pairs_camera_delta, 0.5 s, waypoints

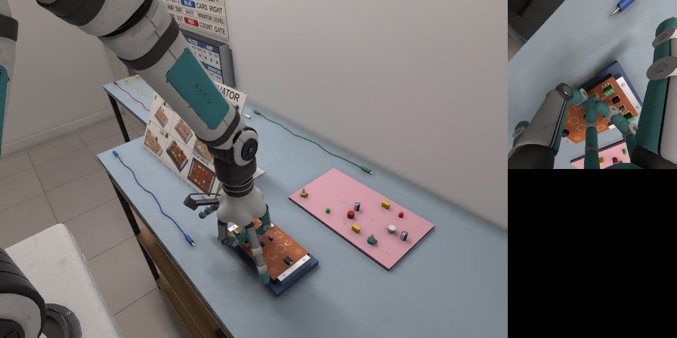R -20 153 715, 6 79 61, 78 -42 46, 0, tips 0 -7 133, 113 -37 129, 7 6 135, -6 6 135, -113 -36 129. Base. Camera 1403, -7 -79 -61

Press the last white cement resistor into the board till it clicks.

position x=+0 y=+8 z=+6 grip=-1 thumb thumb_x=+0 thumb_y=+3 thumb_z=-2 index index_x=-4 index_y=+1 index_z=+4 middle middle_x=-3 middle_y=-2 middle_z=-3 ring ring_x=+4 ring_y=-2 ring_z=-3 little little_x=+6 little_y=+1 little_z=+5 | base forward=+0 left=+0 turn_left=+0.0
